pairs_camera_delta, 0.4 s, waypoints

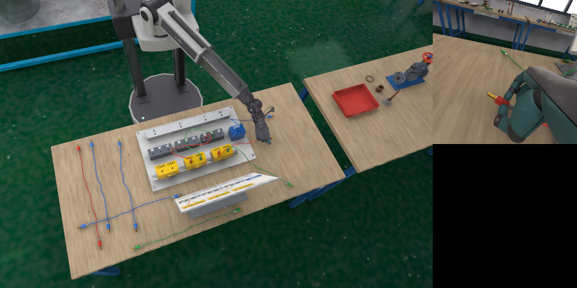R 302 -27 1647, 36 40 84, 9 88 -46, 0, tips 18 35 105, 19 58 104, 7 32 73, -8 29 67, -16 31 59. Base. Camera 2276, 9 -43 -90

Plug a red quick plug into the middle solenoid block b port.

position x=-13 y=-32 z=-63 rotation rx=-7.3 ry=+0.2 rz=-4.5 thumb thumb_x=-1 thumb_y=+2 thumb_z=-2 index index_x=+0 index_y=-4 index_z=-2 middle middle_x=+0 middle_y=+0 middle_z=+0 ring ring_x=+0 ring_y=+0 ring_z=-1 little little_x=+0 little_y=+0 little_z=+1 | base forward=+0 left=+0 turn_left=+0.0
